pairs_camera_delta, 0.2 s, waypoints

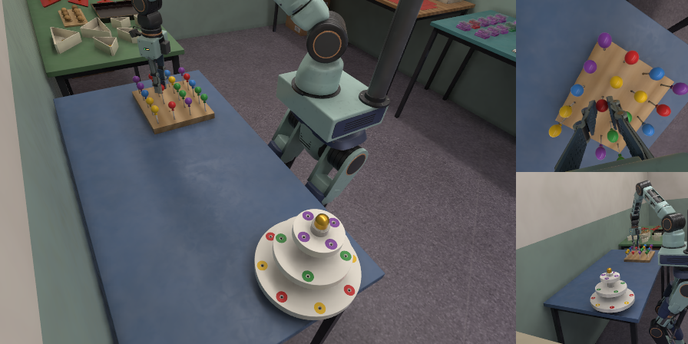R -354 -313 1138, -7 71 70, 23 -67 71, 24. Base. Camera 701, 7 -71 -70

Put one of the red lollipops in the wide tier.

position x=+4 y=-24 z=-26 rotation rx=+0.0 ry=+0.4 rz=+0.4 grip=-4 | base forward=+0 left=+0 turn_left=+0.0
